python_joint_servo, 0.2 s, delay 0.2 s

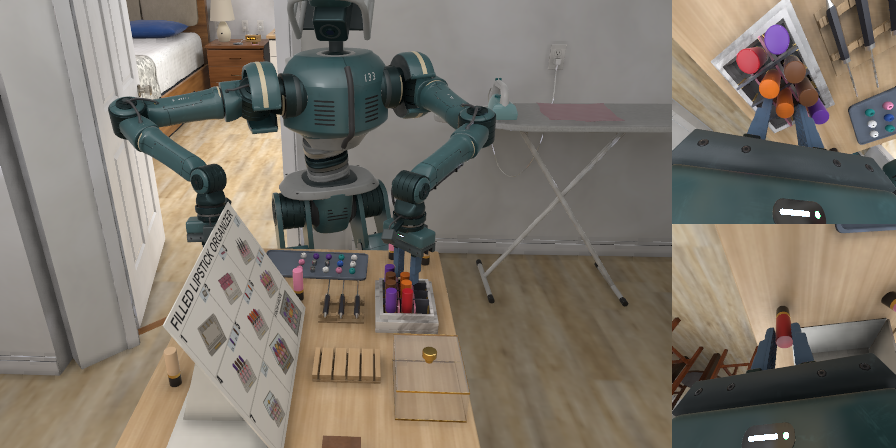R joints 52 88 -72 122 -110 68 52, 358 -392 76, 17 -4 -99, 22 97 0, 21. L joints 84 6 -98 65 -92 80 -7, 528 3 83, 0 0 -100, -91 -41 0, 33. Torso joints 427. Base. Camera 1500 -453 736, -86 26 -44, 30 96 -1
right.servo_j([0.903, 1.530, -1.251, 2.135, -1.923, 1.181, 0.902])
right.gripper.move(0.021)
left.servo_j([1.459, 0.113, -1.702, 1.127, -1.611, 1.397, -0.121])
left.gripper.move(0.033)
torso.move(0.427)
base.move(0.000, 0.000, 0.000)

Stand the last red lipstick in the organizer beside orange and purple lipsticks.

right.servo_j([1.045, 1.505, -1.083, 2.212, -1.763, 1.461, 0.991])
right.gripper.move(0.013)
left.servo_j([1.572, 0.266, -1.652, 1.437, -1.560, 1.494, -0.092])
left.gripper.move(0.042)
